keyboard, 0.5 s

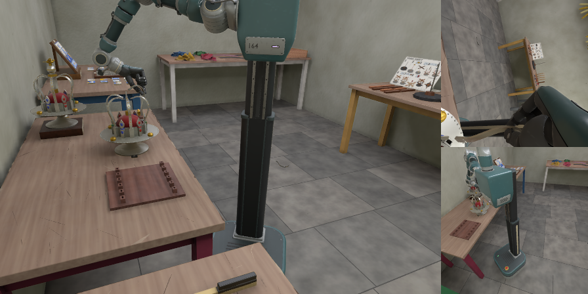R -346 319 1340, 52 82 -24, 60 -14 79, 0, tips 16 37 124, 17 52 126, 6 45 63, -10 43 56, -22 42 51. Base. Camera 1308, 1 40 92, 100 -3 0

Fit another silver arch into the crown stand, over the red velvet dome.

> f4 w1
